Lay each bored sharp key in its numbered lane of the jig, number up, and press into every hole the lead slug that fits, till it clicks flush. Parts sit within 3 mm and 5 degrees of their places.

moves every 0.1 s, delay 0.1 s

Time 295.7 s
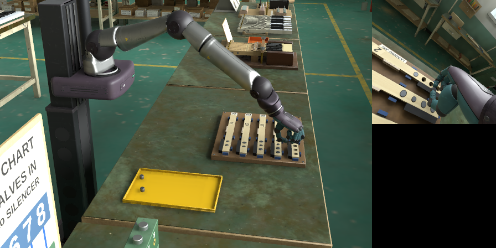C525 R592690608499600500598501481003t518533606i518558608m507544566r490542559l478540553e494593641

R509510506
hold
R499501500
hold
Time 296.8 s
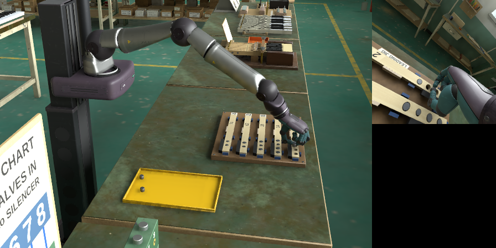C525 R595694610500600500598500481003t518533606i518558608m507544566r490542559l478540553e497599644

hold
hold
R502499504
R504499508
R505499511
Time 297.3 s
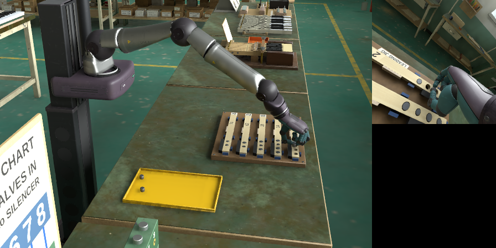C525 R596694610500600500598500481003t518533606i518558608m507544566r490542559l478540553e497599644

R503500509
R501500505
R500501502
R500503501
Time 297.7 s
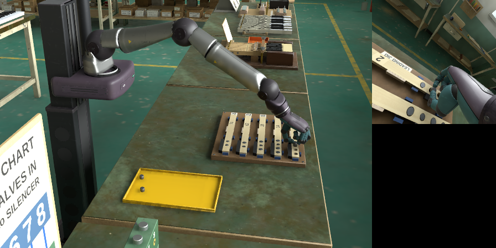C525 R597694613500600500598500481003t518533606i518558608m507544566r490542559l478540553e498600646

R499504501
R499505500
R499504500
hold
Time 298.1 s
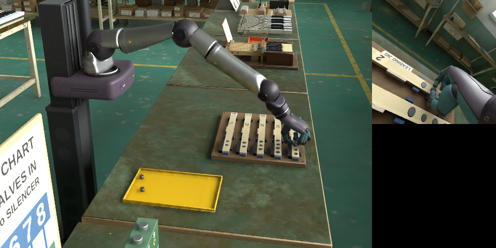C525 R597696613500600500598500481003t518533606i518558608m507544566r490542559l478540553e498601646

hold
hold
Rt499501500
Rt499500500i500499499
